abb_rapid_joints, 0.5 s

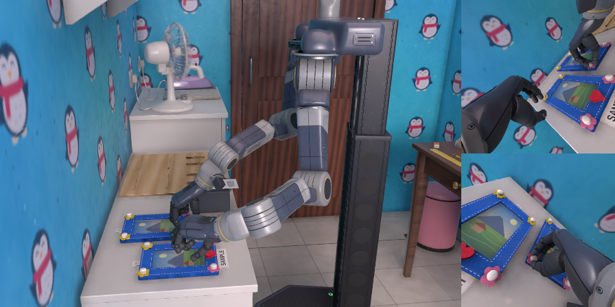R joints -71 54 33 30 -55 -53 51, 432 300 32, 1 0 -100, 96 27 1, 7, tips 15 35 125, 24 58 125, 6 56 125, -10 42 58, -22 41 53. L joints 86 26 -21 71 71 -89 -83, 380 519 92, 40 -15 -91, -85 31 -42, 23, tips 15 -28 124, 23 -65 126, 6 -65 125, -10 -40 66, -22 -39 59. Torso joints 621. Base. Camera 186 1383 640, 10 -94 -33, -99 -10 0
T_ROB_R: MoveAbsJ [-71.3,54.0,33.5,30.4,-55.4,-53.3,50.8], vmax, fine, tool0;
T_ROB_R: g_MoveTo 6.9;
T_ROB_R: Set_thumb [15.3,34.7,124.7];
T_ROB_R: Set_index [24.2,57.6,125.3];
T_ROB_R: Set_middle [6.1,55.5,125.3];
T_ROB_R: Set_ring [-10.1,42.5,58.1];
T_ROB_R: Set_little [-21.9,41.0,52.8];
T_ROB_L: MoveAbsJ [85.5,26.4,-20.6,70.7,70.8,-89.2,-83.3], vmax, fine, tool0;
T_ROB_L: g_MoveTo 22.6;
T_ROB_L: Set_thumb [15.1,-27.8,124.1];
T_ROB_L: Set_index [23.4,-65.3,125.6];
T_ROB_L: Set_middle [5.8,-65.5,125.4];
T_ROB_L: Set_ring [-9.6,-40.0,65.6];
T_ROB_L: Set_little [-21.6,-39.2,59.3];
Set_torso [621.4];
Set_base [0.0,0.0,0.0];

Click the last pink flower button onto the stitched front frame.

T_ROB_R: MoveAbsJ [-69.8,54.4,32.5,26.2,-56.6,-51.2,53.6], vmax, fine, tool0;
T_ROB_R: g_MoveTo 0.0;
T_ROB_R: Set_thumb [16.7,42.9,122.0];
T_ROB_R: Set_index [23.6,55.1,124.7];
T_ROB_R: Set_middle [6.2,51.3,123.5];
T_ROB_R: Set_ring [-10.3,42.6,57.9];
T_ROB_R: Set_little [-20.9,41.0,51.8];
T_ROB_L: MoveAbsJ [85.3,26.7,-20.6,70.1,70.9,-89.0,-83.4], vmax, fine, tool0;
T_ROB_L: g_MoveTo 23.0;
T_ROB_L: Set_thumb [15.2,-27.5,124.2];
T_ROB_L: Set_index [23.4,-65.4,125.6];
T_ROB_L: Set_middle [5.8,-65.5,125.3];
T_ROB_L: Set_ring [-9.6,-39.2,65.1];
T_ROB_L: Set_little [-20.7,-39.4,59.3];
Set_base [0.0,-0.2,0.0];
